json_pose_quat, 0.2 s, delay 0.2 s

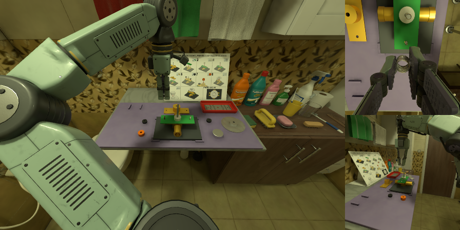R 644 69 207, 0 1 -100, -100 -7 0, 17. Base. Camera 240 6 439, 76 6 -65, 7 -100 0
{"arm": {"position": [0.644, 0.069, 0.207], "rotation": [0.004, -0.730, 0.684, 0.001], "gripper": 0.017}, "base": [0.000, 0.000, 0.000]}

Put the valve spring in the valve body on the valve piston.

{"arm": {"position": [0.639, 0.014, 0.194], "rotation": [0.002, -0.730, 0.684, -0.001], "gripper": 0.014}}
